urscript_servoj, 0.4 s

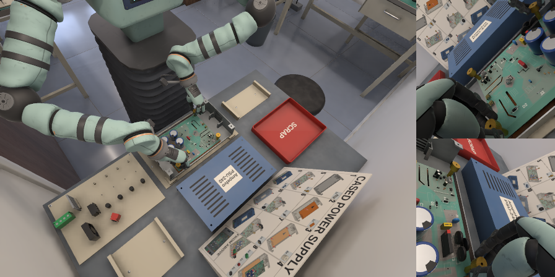R joints 33 55 -49 100 70 -52 19, 466 -210 49, -2 0 -100, 76 65 -1, 12, tips 11 27 105, 18 51 106, 3 52 106. L joints 80 15 -108 109 65 -104 164, 333 -26 48, 0 -1 -100, -100 -6 0, 11, tips 13 -26 105, 18 -49 106, 3 -50 106. Torso joints 323. Base. Camera 699 -352 731, -31 37 -88, 65 75 8
servoj([0.5770, 0.9531, -0.8536, 1.7428, 1.2132, -0.9132, 0.3374]) # right
rq_move(218) # right
set_thumb([0.011, 0.027, 0.105]) # right
set_index([0.018, 0.051, 0.106]) # right
set_middle([0.003, 0.052, 0.106]) # right
servoj([1.3910, 0.2533, -1.8793, 1.9071, 1.1379, -1.8144, 2.8643]) # left
rq_move(219) # left
set_thumb([0.013, -0.026, 0.105]) # left
set_index([0.018, -0.049, 0.106]) # left
set_middle([0.003, -0.050, 0.106]) # left
set_torso([0.323])
set_base([0.000, 0.000, 0.0000])

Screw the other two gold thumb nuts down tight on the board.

servoj([0.7740, 0.8601, -0.9049, 1.3491, 2.1215, -1.3123, -0.9073]) # right
rq_move(181) # right
set_thumb([0.011, 0.022, 0.105]) # right
set_index([0.018, 0.056, 0.106]) # right
set_middle([0.003, 0.056, 0.106]) # right
servoj([1.4628, 0.3728, -1.9823, 1.9963, 0.7543, -1.3705, 2.3962]) # left
rq_move(255) # left
set_thumb([0.014, -0.040, 0.101]) # left
set_index([0.017, -0.040, 0.103]) # left
set_middle([0.003, -0.047, 0.104]) # left
set_torso([0.321])
set_base([0.000, 0.000, -0.0002])
